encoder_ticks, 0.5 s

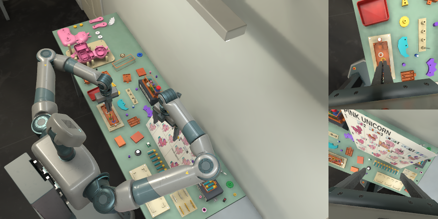R joints 115 34 -88 111 -65 97 -101, 506 -132 1111, 0 0 -100, 0 -100 0, 128. L joints 98 61 -104 129 88 -82 -37, 464 304 877, 0 1 -100, 96 -27 0, 3. Torso joints 645. Base. Camera -99 -673 2421, 43 39 -81, 72 -70 4
3353,2437,1046,3313,1307,3153,898,128,3161,2741,866,3518,3053,1110,1623,3,645,0,0,2048

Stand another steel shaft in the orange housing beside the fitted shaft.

3353,2437,1047,3313,1307,3152,898,128,3148,2740,862,3517,3037,1119,1623,0,645,0,0,2048
